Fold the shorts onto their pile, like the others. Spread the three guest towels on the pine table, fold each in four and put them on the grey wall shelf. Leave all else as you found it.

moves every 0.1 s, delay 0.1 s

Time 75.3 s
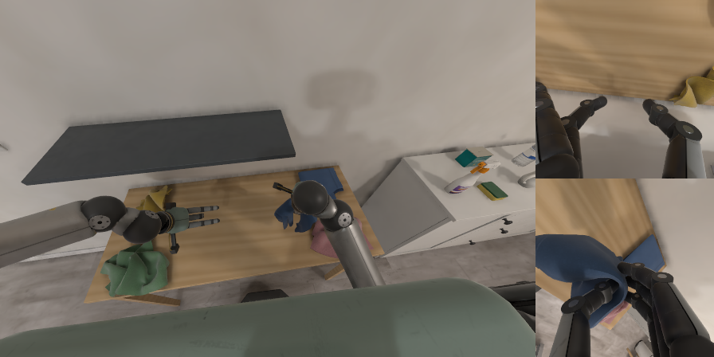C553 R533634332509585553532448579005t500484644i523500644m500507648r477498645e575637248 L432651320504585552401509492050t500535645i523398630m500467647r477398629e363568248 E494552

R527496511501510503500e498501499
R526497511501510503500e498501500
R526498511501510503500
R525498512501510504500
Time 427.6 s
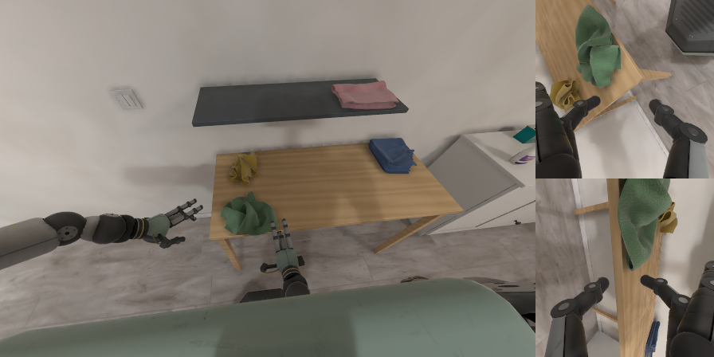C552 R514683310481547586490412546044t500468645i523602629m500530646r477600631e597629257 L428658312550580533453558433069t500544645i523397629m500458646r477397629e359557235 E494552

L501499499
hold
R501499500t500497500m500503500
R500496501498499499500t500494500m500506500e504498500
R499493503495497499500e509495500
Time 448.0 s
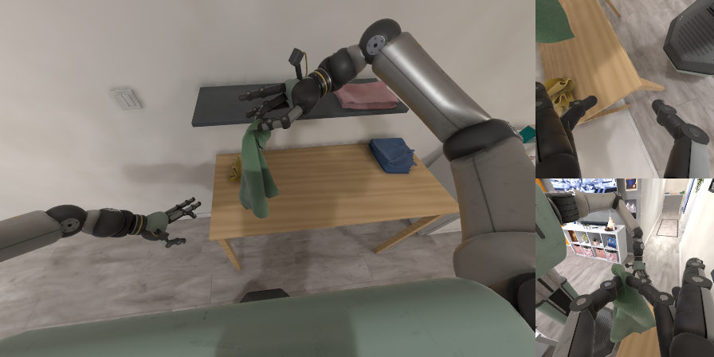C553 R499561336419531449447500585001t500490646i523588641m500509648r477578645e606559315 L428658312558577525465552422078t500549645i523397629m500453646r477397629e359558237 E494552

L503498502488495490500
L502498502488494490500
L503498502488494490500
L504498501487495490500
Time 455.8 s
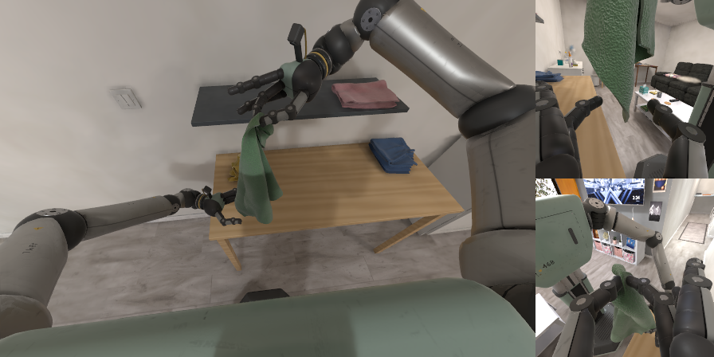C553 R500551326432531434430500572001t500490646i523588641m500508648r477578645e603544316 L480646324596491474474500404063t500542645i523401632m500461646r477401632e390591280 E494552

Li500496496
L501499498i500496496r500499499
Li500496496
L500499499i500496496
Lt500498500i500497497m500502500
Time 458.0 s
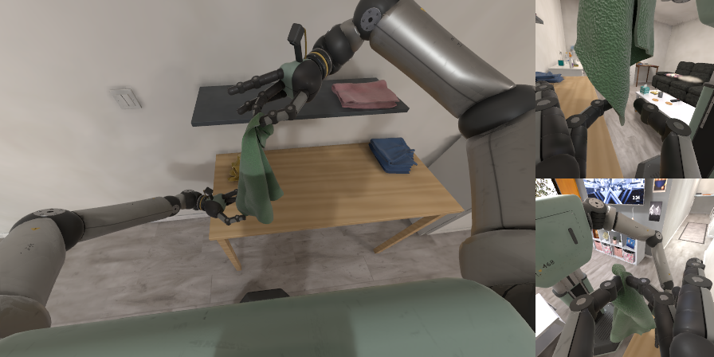C553 R500551326432531434430500572001t500490646i523588641m500508648r477578645e603544316 L481646323596491474474500403022t500521645i523402633m500482646r477397629e390591280 E494552

Lt500495500m500505500
Lt500495500m500505500
Lt500495500m500505500
Lt500495500m500505500
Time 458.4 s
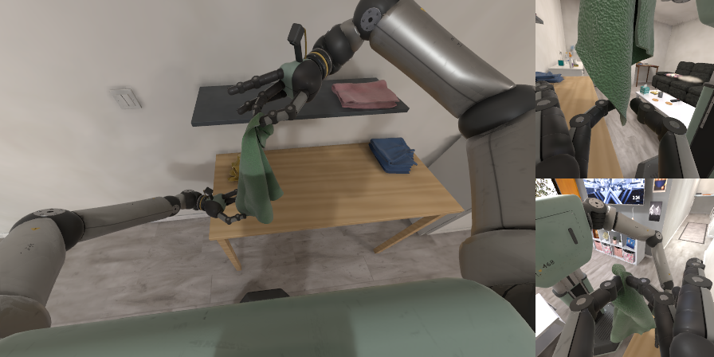C553 R500551326432531434430500572001t500490646i523588641m500508648r477578645e603544316 L481646323596491474474500403012t500517645i523402633m500487647r477397629e390591280 E494552

Lt500495500m500505500
Lt500495500m500505500
Lt500495500m500505500
Lt500494500m500506500
Lt500493499m500507499
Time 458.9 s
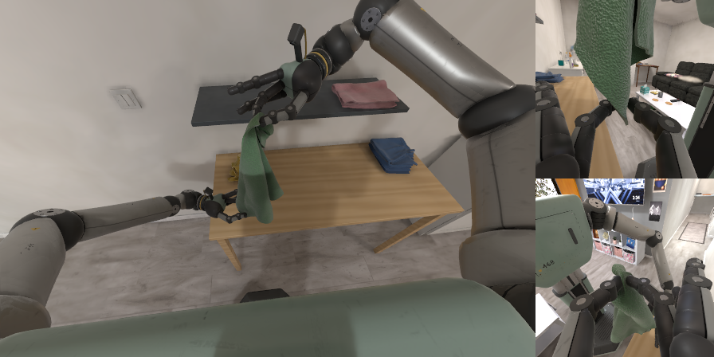C553 R500551326432531434430500572001t500490646i523588641m500508648r477578645e603544316 L481646323596491474474500403003t500512646i523402633m500492647r477397629e390591280 E494552

Lt500492497m500510496
Lt500482491i500498498m500526486r500505504
Lt500473485i500501501m500538475r500506505
Lt500470483i500504503m500541471r500506505
Li500505504r500506505
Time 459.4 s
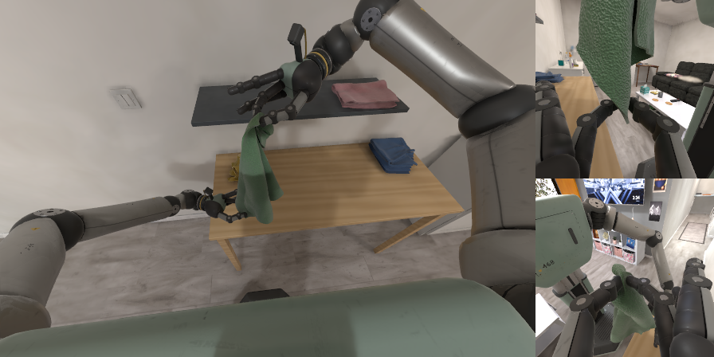C553 R500551326432531434430500572001t500490646i523588641m500508648r477578645e603544316 L481646323596491474474500403000t500511646i523404635m500493648r477402633e390591280 E494552

Li500505504r500506505
Li500506504r500507505
Li500504502r500507504
Li500502502r500506504
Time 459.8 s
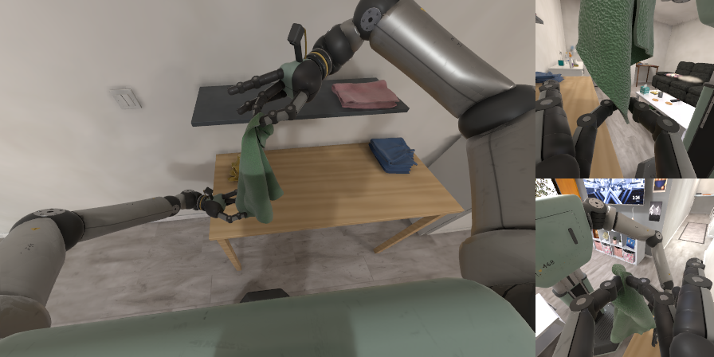C553 R500551326432531434430500572001t500490646i523588641m500508648r477578645e603544316 L481646323596491474474500403000t500511646i523409639m500493648r477407637e389591280 E494552

Li500504502r500507504
Li500506503r500507504
Li500505503r500504502
R501500498 Li500505502r500503502
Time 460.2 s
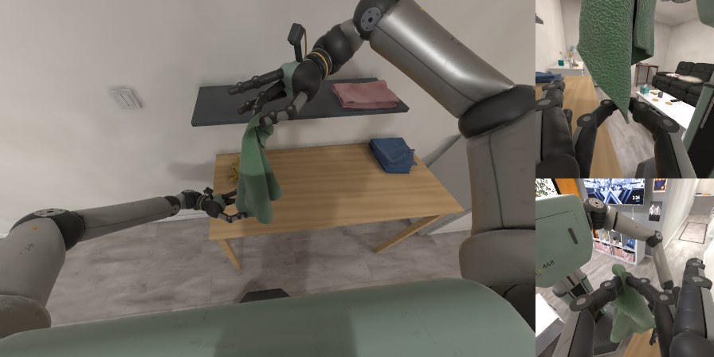C553 R500551326432531434430500572001t500490646i523588641m500508648r477578645e603544316 L481646323596491474474500403000t500511646i523415642m500493648r477417643e389591280 E494552

R504501498501501499500 L497497498500499501500i500504502r500503501
R509502498501502498500 L492495497500498503500
R514504497501503498500 L488492495501497504500i500504501r500501500
R518507496502505498500 L485490493501497505500i500503501r500502501
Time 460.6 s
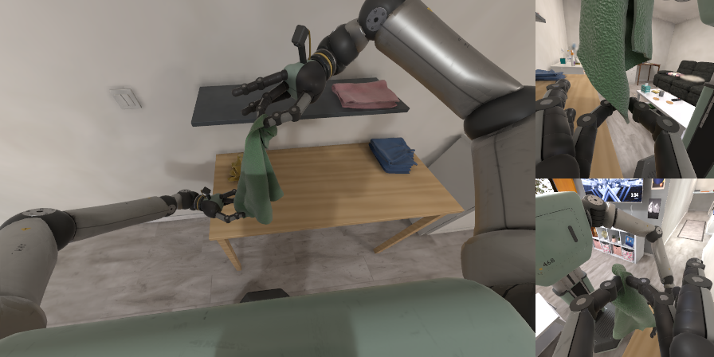C553 R502552326431532435431500573001t500490646i523588641m500508648r477578645e605544315 L479645323597493476476500403000t500511646i523419644m500493648r477420644e387589279 E494552

R522510496503506497500 L482488493501497506500e482474494
R525512497503506496500 L480486492502496507500
R524513497503506496500 L479485492502496508500
R523514496503507496500 L480485492502496508500
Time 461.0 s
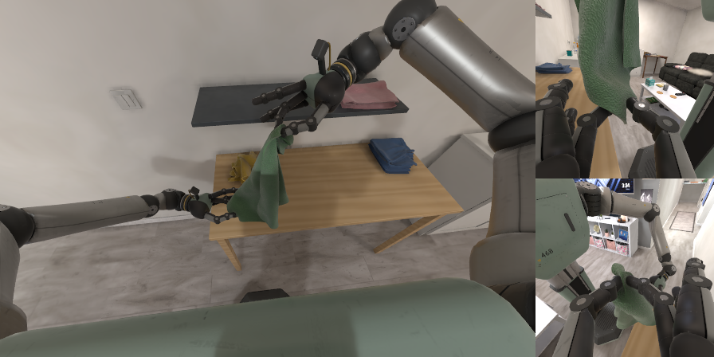C553 R511557326427538442438500578001t500490646i523588641m500508648r477578645e615547309 L471641320598502481481500402000t500511646i523422645m500493648r477422645e378578275 E494552

R522514495503507496500 L481483492502496509500
R522515494502508495500 L482482491501496510500e480472477
R522517494502508495500 L482482490501496511500e481475473
R522518494503508495500 L483482490501496511500e484478474
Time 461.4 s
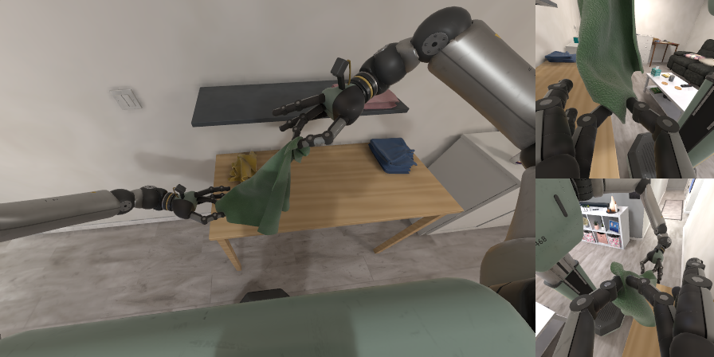C553 R522565324424545454449501586001t500490646i523588641m500508648r477578645e625550300 L462633317598518489489499401000t500511646i523422645m500493648r477422645e369565266 E494552

R520519494503508494500 L485481491501496511500e487478473
R518520494503508494500 L486480491501496511500e488484472
R515520494503508495500 L488480491501496511500t500471483e490488471
R513521494502508495500 L489480491501496511500
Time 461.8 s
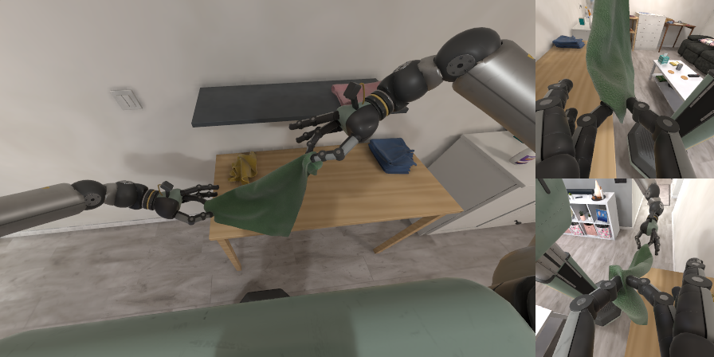C553 R530574323423553466460500592001t500490646i523588641m500509648r477578645e634551289 L455626313594535497497499400000t500510646i523422645m500493648r477422645e362556253 E494552

R512521494502507494500 L491479492501497511500
R511523493502507494500 L492479492500497512500
R510524493501508494500 L493478493499496512500
R509524494501508494500 L494478493499496511500
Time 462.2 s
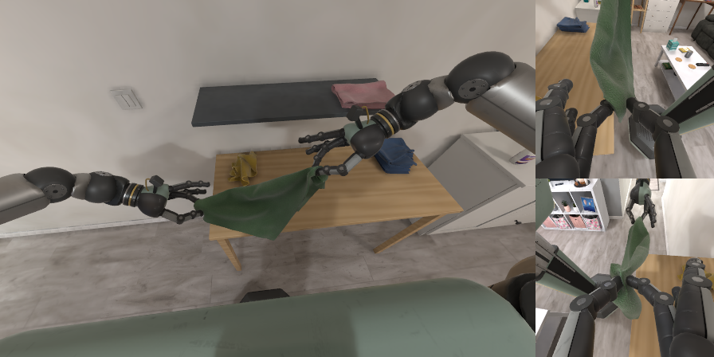C553 R535583321424560475469500595001t500490646i523588641m500509648r477578645e639553280 L451618311587549502502500400000t500510646i523422645m500493648r477422645e359551241 E494552

R508524494502507494500 L495478493500497511500
R507525494502507495500 L495478493500497511500
R505523494501507495500 L496480494499496510500
R504521495501506495500 L497482495499497509500
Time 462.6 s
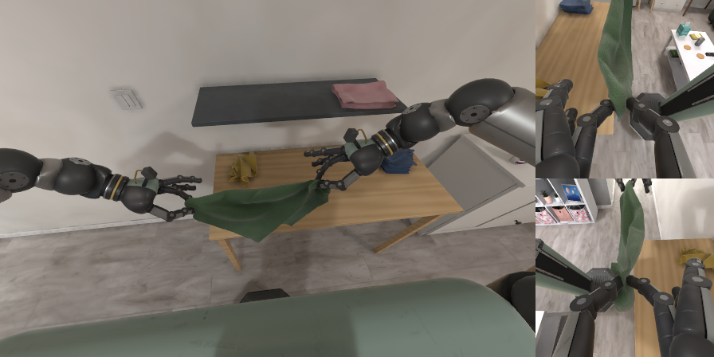C553 R538596319427567486481501598001t500490646i523588641m500509648r477578645e642553273 L448608308577564507509500400000t500510646i523422645m500492648r477422645e358549234 E494552

R502516496501504496500 L499486496500498506500
R501511497501503498500 L500490497500498504500
hold
L500497499500500501500
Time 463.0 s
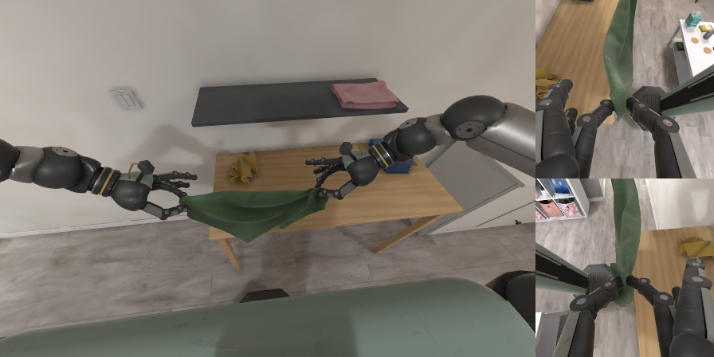C553 R539602318430571491487500599001t500490646i523588641m500509648r477578645e643554270 L447602307570570509513500401000t500510646i523422645m500492648r477422645e358547233 E494552

L500499499
hold
hold
hold
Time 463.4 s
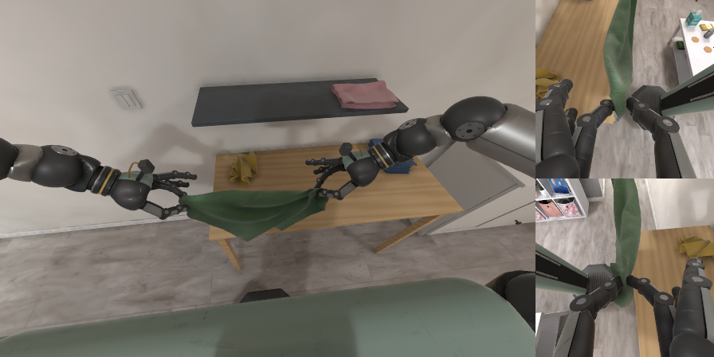C553 R539602318430571491487500599001t500490646i523588641m500509648r477578645e644554270 L447602307570571509513500401000t500510646i523422645m500492648r477422645e358547233 E494552

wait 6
B500494500
B500483501
R503500499 B500472502
B500462502
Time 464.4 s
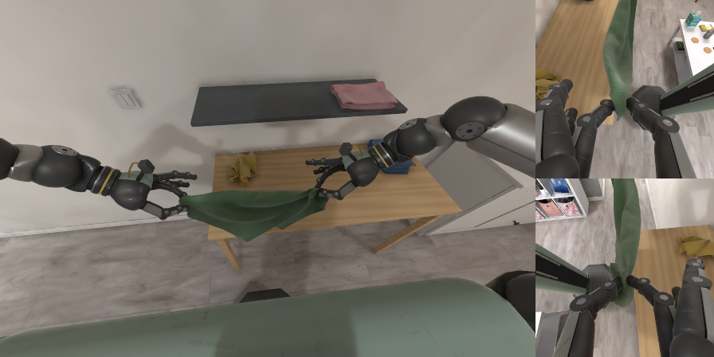C553 R540602318430571491487500599001t500490646i523588641m500509648r477578645e646554270 L448603307571570509513500401000t500510646i523422645m500492648r477422645e360547234 E494552

B500452502
R504500499 B500444502
B500440502
B500437503
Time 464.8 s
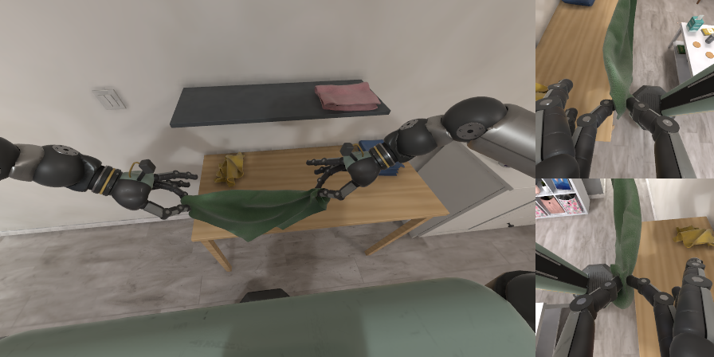C553 R540602318430571491487500599001t500490646i523588641m500509648r477578645e644554270 L448602307570571509513500401000t500510646i523422645m500492648r477422645e359547234 E494552

B500436503
B500437503
B501440503
B501447503
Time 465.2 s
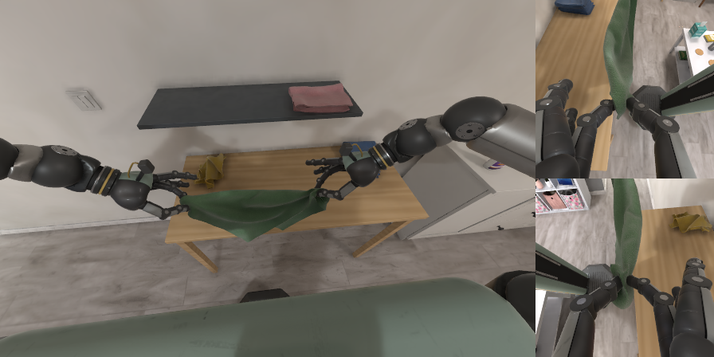C553 R539602318430571491487500599001t500490646i523588641m500509648r477578645e644554270 L447602307570571509513500401000t500510646i523422645m500492648r477422645e358547233 E494552

B500454502
B500462501
B500473501
B500485501
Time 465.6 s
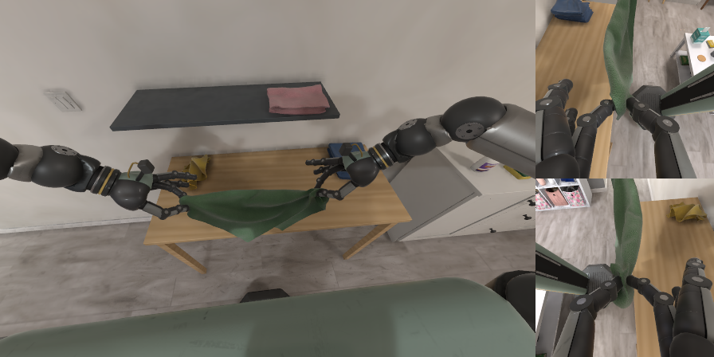C553 R539602318430570491487500599001t500490646i523588641m500509648r477578645e642554270 L447602306570571509513500401000t500510646i523422645m500492648r477422645e357547233 E494552

hold
hold
hold
hold
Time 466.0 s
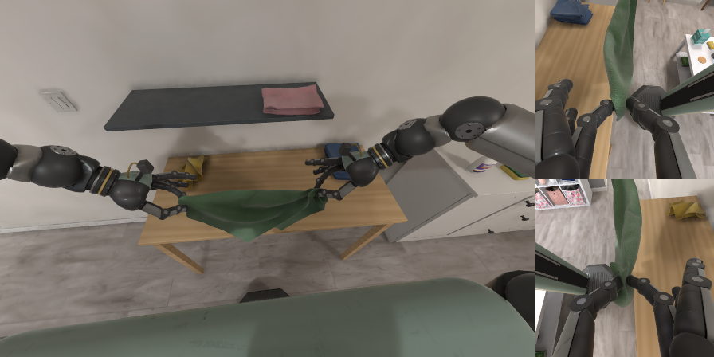C553 R539602318430571491487500599001t500490646i523588641m500509648r477578645e643554270 L447602307570571509513500401000t500510646i523422645m500492648r477422645e358547233 E494552

hold
hold
hold
hold
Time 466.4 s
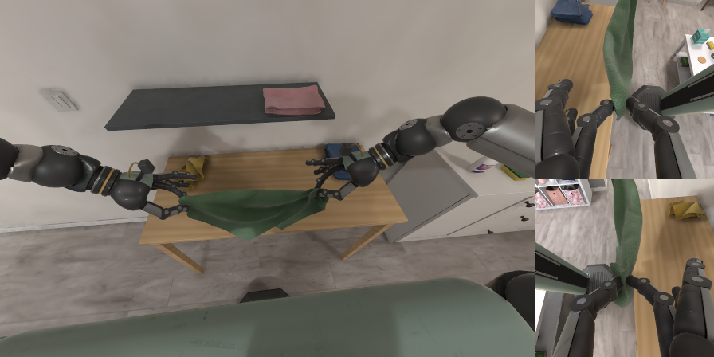C553 R539602318430571491487500599001t500490646i523588641m500509648r477578645e643554270 L447602307570571509513500401000t500510646i523422645m500492648r477422645e358547233 E494552

hold
hold
hold
hold
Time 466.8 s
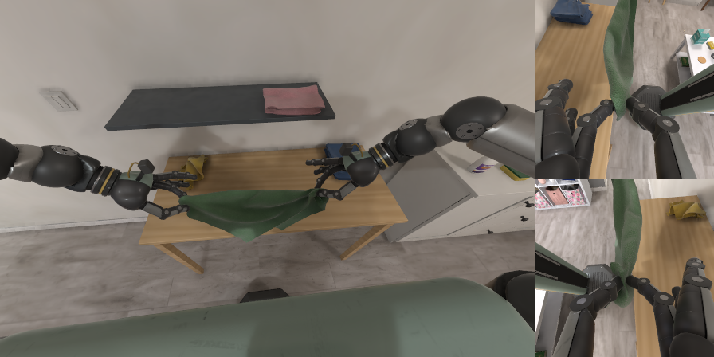C553 R539602318430571491487500599001t500490646i523588641m500509648r477578645e644554270 L447602307570571509513500401000t500510646i523422645m500492648r477422645e358547233 E494552

hold
hold
hold
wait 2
R501505496 L501505497
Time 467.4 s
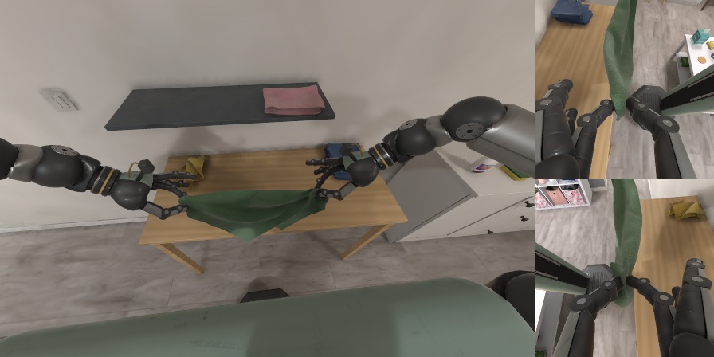C553 R539602318430571491487500599001t500490646i523588641m500509648r477578645e644554270 L447602307570571509513500401000t500510646i523422645m500492648r477422645e358547233 E494552

R501511493 L501511496
R502517491500501499500 L501517494500501501500
R502522491500501498500 L501522494500501502500
R502528492500501498500 L502527495500501502500
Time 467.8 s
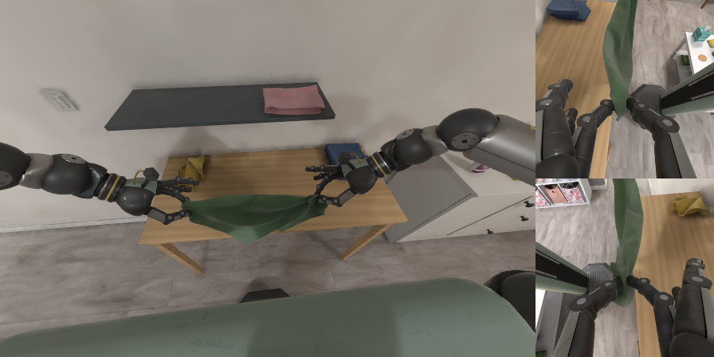C553 R540607316430571491487500599001t500490646i523588641m500509648r477578645e644554268 L448607305570571508512500401000t500510646i523422645m500492648r477422645e358548233 E494552

R502531493500501498500 L502531496500501502500
R501531496501501498500 L501531497
R501530498501501497500 L500530498500500502500
R500528501501501497500 L500528502500500503500
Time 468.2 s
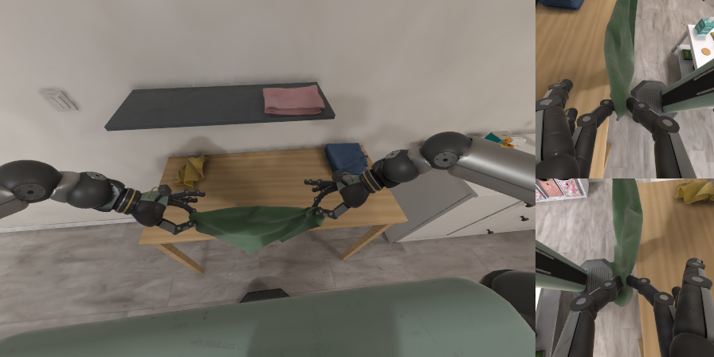C553 R540622314432573492489500599001t500490646i523588641m500509648r477578645e644557268 L448622304568573507511500401000t500510646i523422645m500492648r477422645e358550236 E494552

R500527505501501497500 L500527506501500503500
R499526513501501497500 L499526513501500503500e504499523
R498525520501501497500 L498525520501499503500
R498524524501501497500 L498524524501499503500
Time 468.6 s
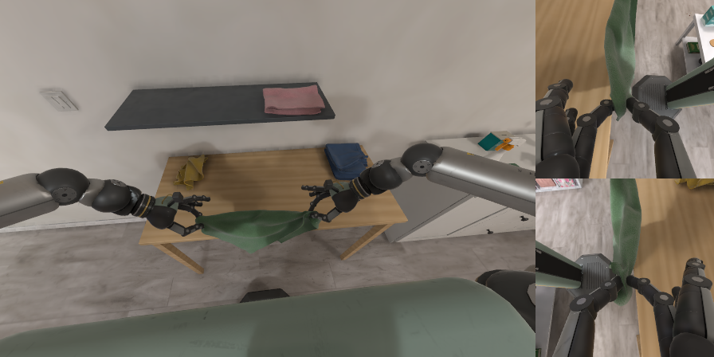C553 R540634318436576494490499599001t500490646i523588641m500509648r477578645e642562273 L448635309564576507510501401000t500510646i523422645m500492648r477422645e360551245 E494552

R498524525501501497500 L498524524500499503500
R498524523501501497500 L497523523500499503500
R498523521501501497500e487510520 L498523522501499503500
R498522521502501498500 L498523521
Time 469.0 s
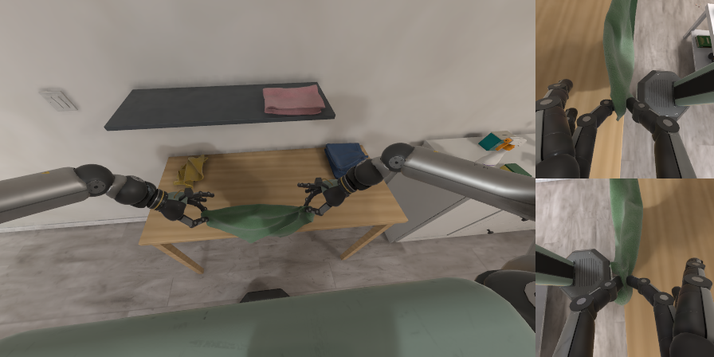C553 R539646329439579495491499600001t500490646i523588641m500509648r477578645e637568281 L447645319561579508512501401000t500510646i523422645m500492648r477422645e363552256 E494552

R498522523502501498500 L498522522502499502500
R498522523501501498500 L497521523502499502500
R498521523502501498500 L498521524501499502500
R498520523502502498500 L498521524501499502500e515507524
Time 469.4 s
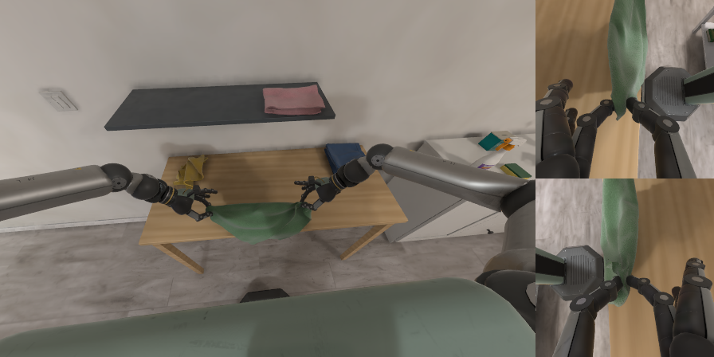C553 R538656340441581497491497600001t500490646i523588641m500509648r477578645e631573289 L446656330559580510512503401000t500510646i523422645m500492648r477422645e368556266 E494552

R498520524501502498500 L498520523502499502500
R498520524502501498500 L497519524502499502500
R498520524502501498500 L497520524501499502500
R498519524 L498519525501498502500
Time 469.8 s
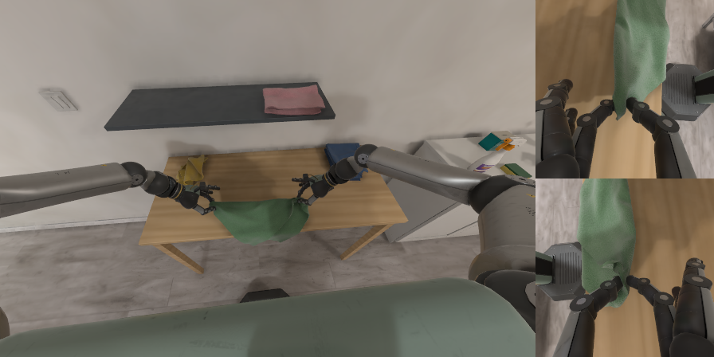C553 R536665351443582500493495600001t500490646i523588641m500509648r477578645e623578295 L445665341556582511513505401000t500510646i523422645m500492648r477422645e374560276 E494552

R498519525502501499500 L498519525502498502500
R498518526502501498500 L498518526502499502500
R498517526502501498500e475505518 L497517526502499502500e521510521
R497515527502502498500 L497515527502499502500
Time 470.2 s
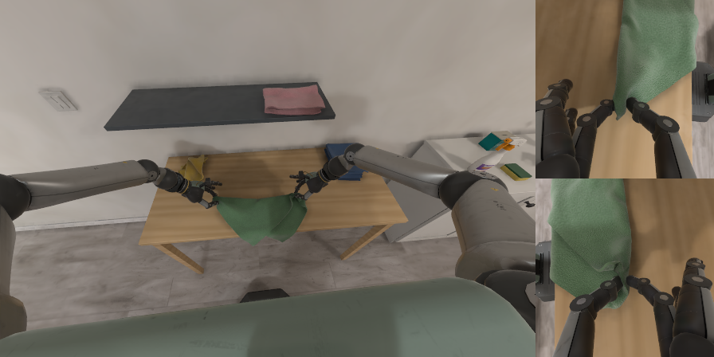C553 R535674362445583502494494600001t500490646i523588641m500509648r477578645e614582302 L444674353554583514515506401000t500510646i523422645m500492648r477422645e382566284 E494552

R498513528503502499500 L497513527502499502500
R498511525502501499500 L498511525502499501500
R498508522502501499500 L498509522502498501500
R498505516502501499500 L499506517
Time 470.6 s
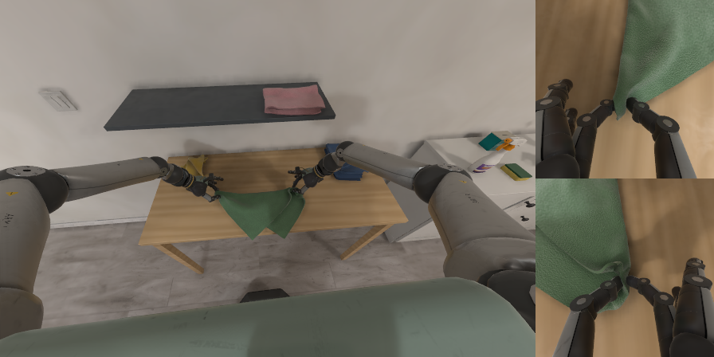C553 R534680374446584505495491599001t500490646i523588641m500509648r477578645e604584308 L442680364552584516516509402000t500510646i523422645m500492648r477422645e391570291 E494552

R499503511 L499503511501499501500
L500500505
R500499500
hold
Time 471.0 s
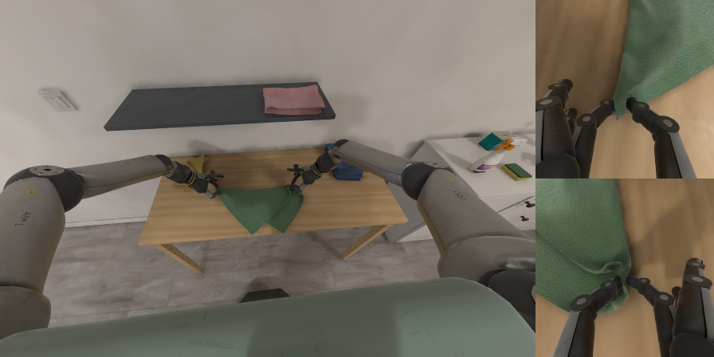C553 R534682379446584506496490599001t500490646i523588641m500509648r477578645e598585311 L442682369551584517517510402000t500510646i523422645m500492648r477422645e395573294 E494552

L500499499
hold
hold
hold
R500494496 L500494496
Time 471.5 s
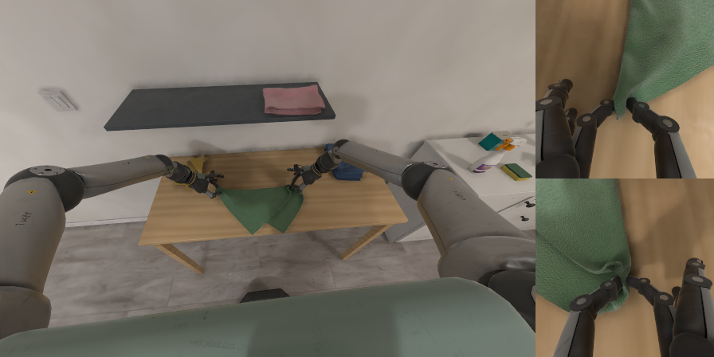C553 R534682379446584506496490599001t500490646i523588641m500509648r477578645e598585311 L442682369551584518517510402000t500510646i523422645m500492648r477422645e396573294 E494552

R500489493 L500488493
R501482490500500501500 L500481490500501499500
R502477487499500501500 L501477487499501499500
R502472484499499501500 L501473484499501498500e486481494
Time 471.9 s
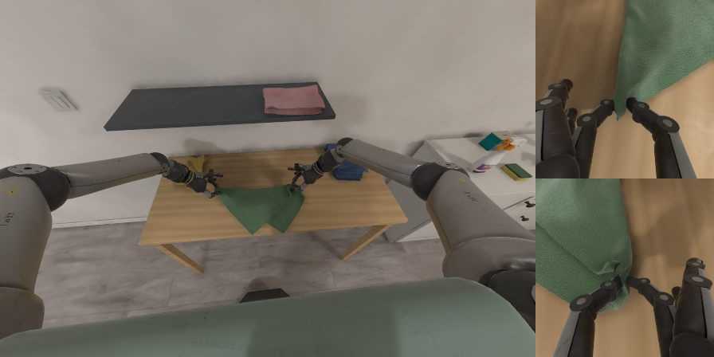C553 R534676376446584506496490599001t500490646i523588641m500509648r477578645e602584309 L442676366552584517516510402000t500510646i523422645m500492648r477422645e392570292 E494552

R502469482498499501500 L502469482499501498500e483480489
R502469480498499502500e519486493 L502469479499501498500e483482488
R501470479 L502470479499501498500
R502470479499499502500 L501470479499501498500
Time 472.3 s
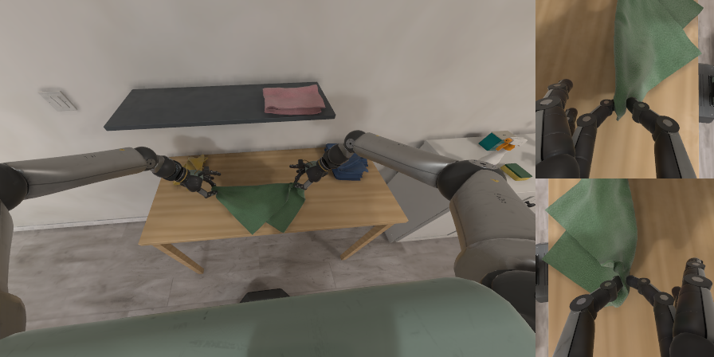C553 R535663368444583504495492600001t500490646i523588641m500509648r477578645e612578305 L443663358554583515516508402000t500510646i523422645m500492648r477422645e383561286 E494552

R502470478498499502500 L502470478499501498500
R502471478 L502471477499501498500
R502471477499500502500 L502471476498501498500
R502472476499499502500 L502472476
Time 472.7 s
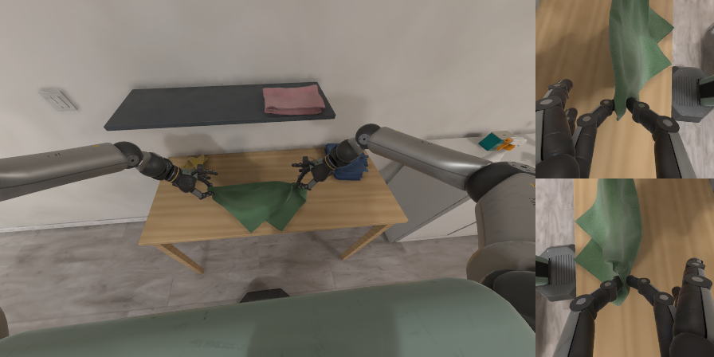C553 R536650359443582502494493600001t500490646i523588641m500509648r477578645e621573300 L444650349557581514515507401000t500510646i523422645m500492648r477422645e375554278 E494552

R502473474498499502500 L502472475499501498500e488487482
R502474474 L502474474e489489481
R503476473499499502500 L502476473499501498500e490490481
R503476472498499502500 L502477472499501498500e488493479
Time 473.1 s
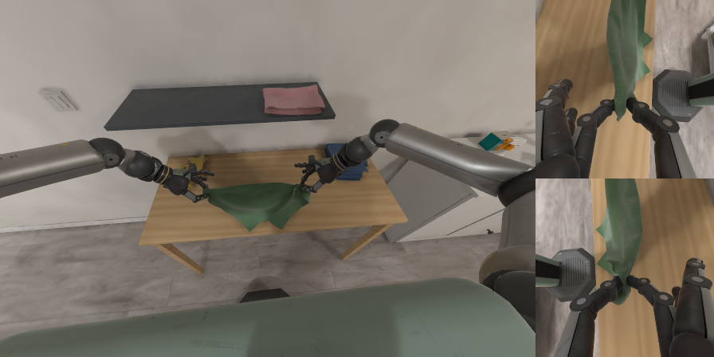C553 R537639348441580500493495600001t500490646i523588641m500509648r477578645e628569293 L445639338558580513514505401000t500510646i523422645m500492648r477422645e369549269 E494552

R502477471498499502500 L503477471499501498500e489495478
R502477469498499502500 L503477469498501498500
R503477468499499502500 L503478468499501497500
R503481467499499502500 L503481467499502497500
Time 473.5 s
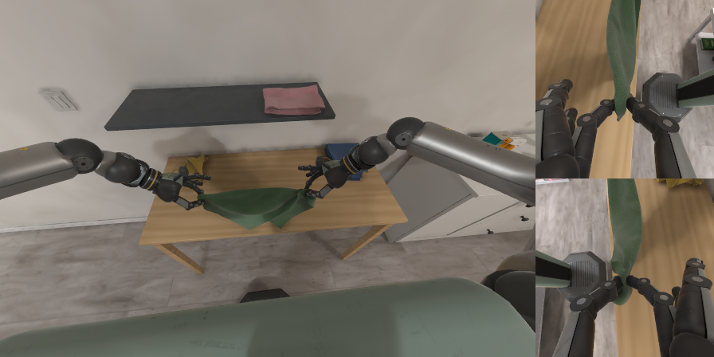C553 R538629335438579498492497600001t500490646i523588641m500509648r477578645e635564285 L446629325561579511513503401000t500510646i523422645m500492648r477422645e364547258 E494552

R503485467498499503500 L503485467
R503495467498499502500 L503494467498501498500
R503504469498499501500 L503504468498501498500
R502515476 L503515475
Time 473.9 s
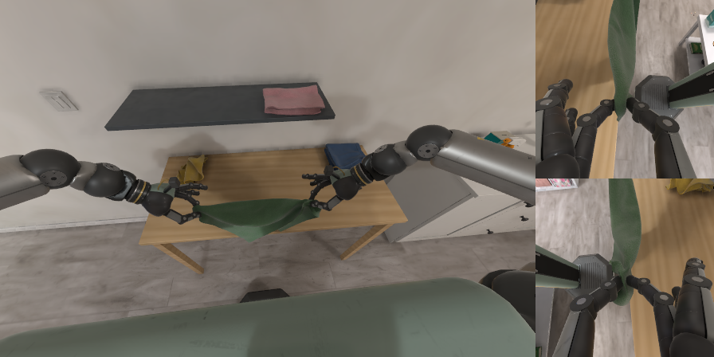C553 R540625321436577496491498600001t500490646i523588641m500509648r477578645e641560275 L448625311564577508512501401000t500510646i523422645m500492648r477422645e360548246 E494552

R501525485499499500500 L502525485499501501500
R500532497500499499500 L500532497e504504513
R500534508501500498500e493511513 L499534509500500502500e505503521
R500533514501501497500 L499532515501499503500e506506524
